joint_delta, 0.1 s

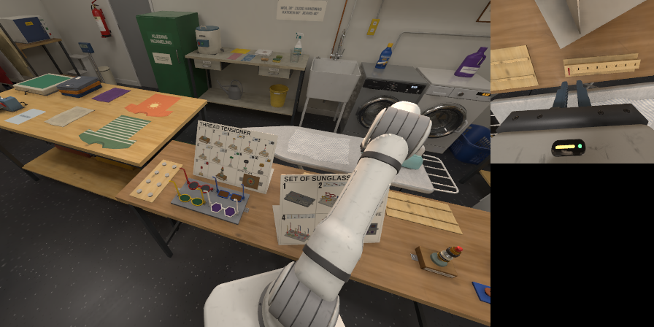R joints 52 51 65 0 67 -18, 472 -531 1044, -3 3 -100, 56 83 1, 16. Torso joints 601. Base. Head -13 44. Camera 4 131 1637, 70 -16 -69, -22 -97 0

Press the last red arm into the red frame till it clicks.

R506513474495514499500 B500500500
